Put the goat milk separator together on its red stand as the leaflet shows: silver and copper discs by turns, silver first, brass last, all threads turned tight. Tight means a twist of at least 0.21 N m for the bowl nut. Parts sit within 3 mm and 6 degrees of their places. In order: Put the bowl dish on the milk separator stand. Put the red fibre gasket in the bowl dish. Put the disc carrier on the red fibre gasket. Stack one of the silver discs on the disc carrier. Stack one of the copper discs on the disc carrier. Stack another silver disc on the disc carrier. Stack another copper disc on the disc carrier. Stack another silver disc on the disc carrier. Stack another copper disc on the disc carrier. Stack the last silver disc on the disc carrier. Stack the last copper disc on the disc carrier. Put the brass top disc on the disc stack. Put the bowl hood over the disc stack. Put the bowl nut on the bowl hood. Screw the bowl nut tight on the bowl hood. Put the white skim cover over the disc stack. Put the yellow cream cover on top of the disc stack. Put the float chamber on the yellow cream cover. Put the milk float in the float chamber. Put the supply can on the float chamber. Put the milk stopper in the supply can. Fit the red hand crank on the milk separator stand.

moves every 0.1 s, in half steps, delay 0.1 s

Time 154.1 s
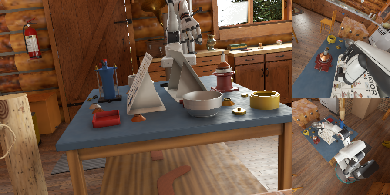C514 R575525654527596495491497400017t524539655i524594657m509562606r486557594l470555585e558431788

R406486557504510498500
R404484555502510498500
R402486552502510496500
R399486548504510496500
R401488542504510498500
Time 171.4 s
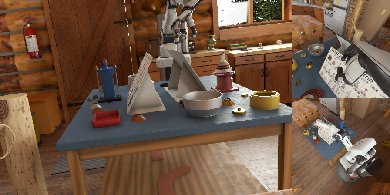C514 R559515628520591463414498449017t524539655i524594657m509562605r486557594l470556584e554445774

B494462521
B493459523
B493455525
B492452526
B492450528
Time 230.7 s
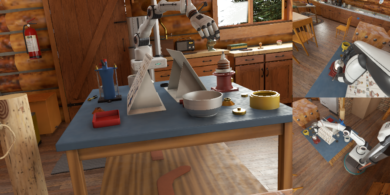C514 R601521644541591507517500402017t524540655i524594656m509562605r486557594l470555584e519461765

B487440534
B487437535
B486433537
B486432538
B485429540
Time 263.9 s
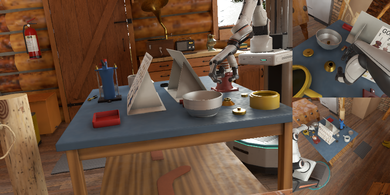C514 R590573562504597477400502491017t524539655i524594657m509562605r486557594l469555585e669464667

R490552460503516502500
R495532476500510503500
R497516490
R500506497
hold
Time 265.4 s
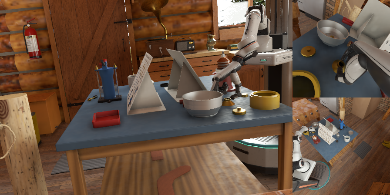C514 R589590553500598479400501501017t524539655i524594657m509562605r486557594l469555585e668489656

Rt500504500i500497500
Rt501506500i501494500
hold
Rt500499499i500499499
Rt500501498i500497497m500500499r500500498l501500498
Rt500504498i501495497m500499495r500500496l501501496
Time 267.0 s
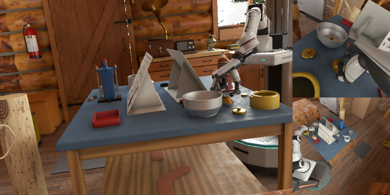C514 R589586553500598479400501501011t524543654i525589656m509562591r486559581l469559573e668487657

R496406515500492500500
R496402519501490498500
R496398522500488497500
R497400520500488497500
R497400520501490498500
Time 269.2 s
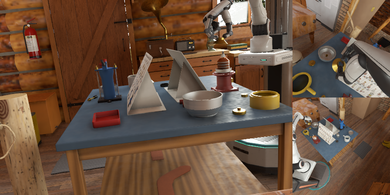C514 R589518566508598481403503475012t524543654i525589656m509563589r485560580l469560572e673452681

B469468515
B464462518
B460458520
Rt501506498i500495500r500501499 B456455522
B456454523
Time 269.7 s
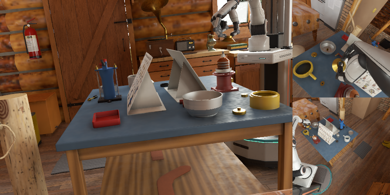C514 R606518585509598481405503469012t524543654i525589656m509563589r485560580l469560572e683452706

B456454522
B458456521
B462460519
B466465518
B473472514
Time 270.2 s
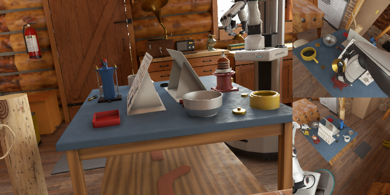C514 R625518609510598482408502461011t524543655i525589657m509563589r486561579l469560572e692452734

B480480510
B489488506
B496495503
B502494503
B505488507
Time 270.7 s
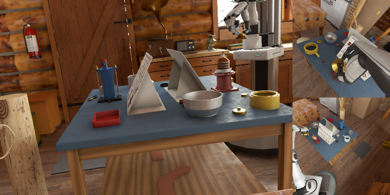C514 R631518617511598482409502459011t524543655i525589657m509563589r486561579l469560572e693452742

B508478512
B510470515
B513463519
B515457524
B518451527
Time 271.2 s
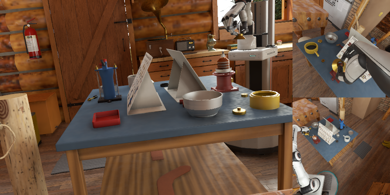C514 R628517619512598483411502454011t524543655i525589657m509563589r486561579l469560572e682452748

B520446529
B522442532
B523438534
B524436535
B524435536
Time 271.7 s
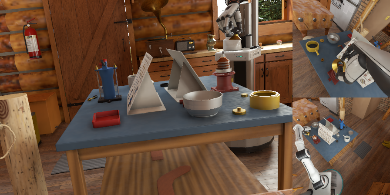C514 R622518622514598484418502443011t524543655i525589657m509563589r486561579l469560572e659452757

B524435536
B523437534
B523438534
B521443532
B520446530
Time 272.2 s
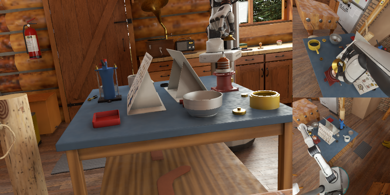C514 R615517625516598486425502434011t524543655i525589657m509563589r486561579l469560572e639452763

B518451526
B516457524
B513463520
B510471516
B507479512
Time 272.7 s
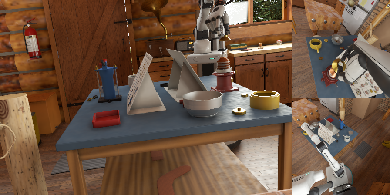C514 R610518627517598488432503426011t524543655i525589657m509563589r486561579l469560572e618452767

B504487507
hold
hold
hold
hold
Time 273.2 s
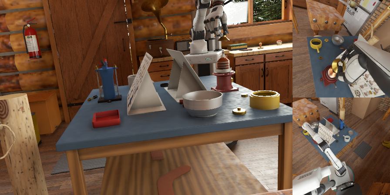C514 R609517628517598488434502425011t524543655i525589657m509563589r486561579l469560572e615452768

hold
R494520502
R489544499
R489550497
R491536499
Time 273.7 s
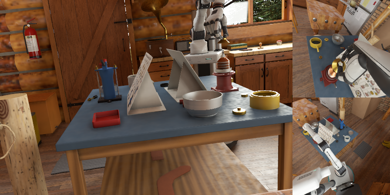C514 R608524627517598488434503425011t524543655i525589657m509563589r486561579l469560572e615453766

R494522502
R496512501
R496502501
hold
hold
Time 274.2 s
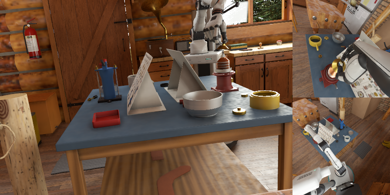C514 R607529627517598488434503425011t524543655i525589657m509563589r486561579l469560572e614454766

hold
hold
R499504503504500494500
R498512501511500490500
R498534501513498489500
R501552502510498492500t502506498i501495497
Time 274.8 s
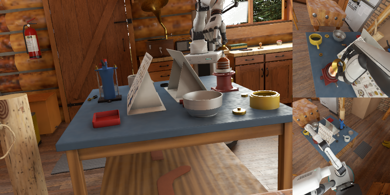C514 R607533627523597494434511425011t524543655i525589657m509563589r486561579l469560572e613459762

R499552503
R499538503
R499528503
R499522503
R499512503
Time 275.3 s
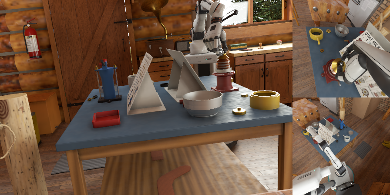C514 R607543627524597497435514425012t525543655i525589656m509563589r486561579l469560572e612462760

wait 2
R499498503
Rt500504498i500497499
Rt500502500i500499500
Rt500499500i500501500
Rt500498500
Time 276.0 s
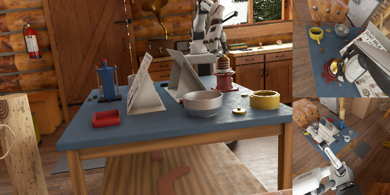C514 R607545627524597496435513425012t525543655i525589656m509563589r486561579l469560572e612462760

Rt500498500i500502500
hold
hold
Rm500499506r500499502l500499502
Rm500499508r500497509l501497507
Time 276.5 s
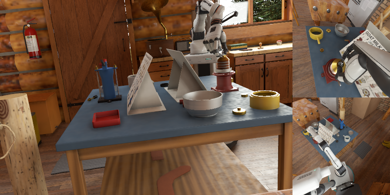C514 R607545627524597496435513425015t525541655i525591657m509563590r486561579l469560572e612462760

Rt499500500m500500509r500498507l501498505
Rm499500508l501498507
R499494503i500501500m499499507r500500503l500500504
R499474503l500500504
R499450504m500500503r500500503
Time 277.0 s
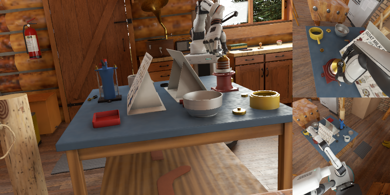C514 R607544627524597496435514426015t524541655i525592657m508561604r486558588l469557581e612462760

R499424504r500500503l501500502
R499412504r500500503l501499501
R499420503l501499501
R499442504r500499502
R499472504l500499501
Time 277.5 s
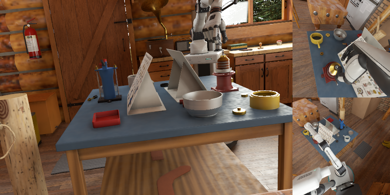C514 R607526627524597496435513426015t524541655i525593657m509562605r486558592l470556584e612460762

R499490503
hold
hold
hold
Rt500497505i499504506m500500506
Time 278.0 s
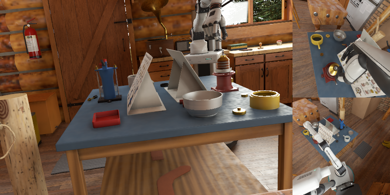C514 R607523627524597496435513425015t524541655i525593657m509562605r486557594l469555585e612460761

Rt500482517i499522519m499502527
Rt500462521i502540520m498531558
Rt499456513i505544510m500577561
Rt498466503i506527501m499572537
Rt498483498i507511498m502541509
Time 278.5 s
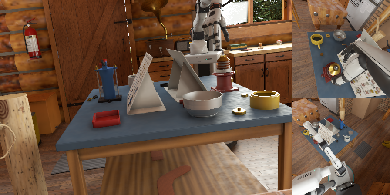C514 R607523627524597496435513425125t523491677i528645678m507629678r486557594l469555585e612460761

Rt498493498i505503499m502520499
Ri503503499m502512499
hold
hold
hold
hold
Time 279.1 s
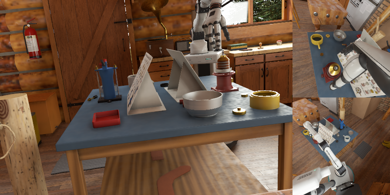C514 R607523627524597496435513425136t521484675i533646678m509649678r486557594l469555585e612460761

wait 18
R496498506500498500500t500503501i501501500m500499500
R473496515504496501500t500512502i500495500m500493500
R448494528509492503500t500517501i500489500m500488500
R424490543516488503500t500513500i500489499m500487500
R412490553518484504500t500510500i500489500m500487501
R408488558518482504500i500495500m500488500
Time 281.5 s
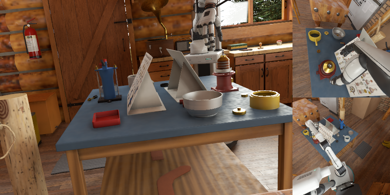C514 R594522634522597507440519422111t521502676i533633678m509635678r486557594l469555585e606459763

R411486562520482502500t500505500i500494500m500495500
R412482565519480500500i500495500m500496500
R415482567516478499500t500504500i500499500m500499500r500500499l501501499
R414478571516478499500t500501500i500499500m500498500r500500501l501500500
R419478572516476497500
